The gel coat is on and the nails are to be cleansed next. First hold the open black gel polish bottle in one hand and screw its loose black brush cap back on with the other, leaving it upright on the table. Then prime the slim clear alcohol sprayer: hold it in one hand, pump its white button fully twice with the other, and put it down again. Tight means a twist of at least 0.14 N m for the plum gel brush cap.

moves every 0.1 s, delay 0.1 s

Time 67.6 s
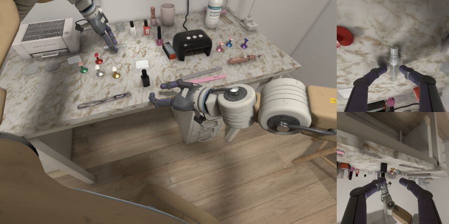C554 R492587331431543558436500423030t500476646i500522647e589540265 L439599411526594522475485595028t500523646i500479646e425524333

Li500498501e502505502
L501501498
Li500497502
Lt500494499i500501502
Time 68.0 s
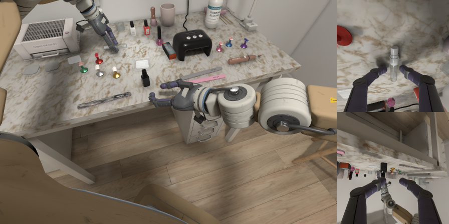C555 R497588325431543558436500423030t500476646i500522647e593541259 L445600405526594522475485596027t500523646i500479645e430525328

L501501498501499500500t500494500
Lt500494500i500502502
Lt500495500i500502501
Lt500494500i500502501
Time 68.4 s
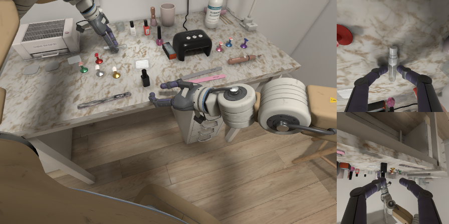C555 R497588325431543558436500423030t500476646i500522647e593541259 L445600405526594522475484595018t500517646i500482645e430525328

Lt500494500i500503501
Lt500498499i500502500
Lt500495497i500508498
Lt500491495i500513495
